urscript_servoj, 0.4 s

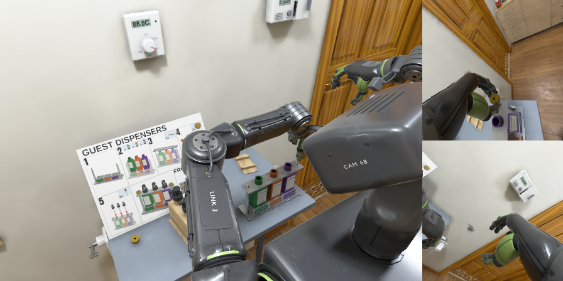R joints 139 90 -89 127 78 -86 29, 385 -402 1272, 38 -19 -90, 92 4 38, 59, tips 15 10 125, 24 83 125, 6 84 125, -10 40 65, -21 39 59. L joints 103 -16 -93 73 84 -56 35, 400 -279 1071, 0 1 -100, -50 87 1, 18, tips 15 -32 124, 24 -66 125, 7 -65 125, -10 -43 55, -22 -42 51. Torso joints 451. Base. Camera -63 295 1625, 73 -37 -58, -48 -87 -4
servoj([2.4300, 1.5771, -1.5595, 2.2110, 1.3579, -1.5012, 0.4975]) # right
rq_move(99) # right
set_thumb([0.015, 0.010, 0.125]) # right
set_index([0.024, 0.083, 0.125]) # right
set_middle([0.006, 0.084, 0.125]) # right
set_ring([-0.010, 0.040, 0.065]) # right
set_little([-0.021, 0.039, 0.059]) # right
servoj([1.7972, -0.2735, -1.6202, 1.2818, 1.4600, -0.9761, 0.6139]) # left
rq_move(207) # left
set_thumb([0.015, -0.032, 0.124]) # left
set_index([0.024, -0.066, 0.125]) # left
set_middle([0.007, -0.065, 0.125]) # left
set_ring([-0.010, -0.043, 0.055]) # left
set_little([-0.022, -0.042, 0.051]) # left
set_torso([0.451])
set_base([0.000, 0.000, 0.0000])

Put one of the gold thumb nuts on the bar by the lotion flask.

servoj([2.4287, 1.5769, -1.5601, 2.2130, 1.3569, -1.5008, 0.4999]) # right
set_index([0.024, 0.084, 0.125]) # right
set_ring([-0.010, 0.040, 0.066]) # right
set_little([-0.021, 0.039, 0.058]) # right
servoj([1.7963, -0.2674, -1.6208, 1.2886, 1.4585, -0.9746, 0.6151]) # left
rq_move(247) # left
set_thumb([0.015, -0.043, 0.120]) # left
set_index([0.023, -0.059, 0.123]) # left
set_middle([0.007, -0.060, 0.124]) # left
set_little([-0.021, -0.041, 0.051]) # left
set_base([0.000, 0.000, 0.0001])
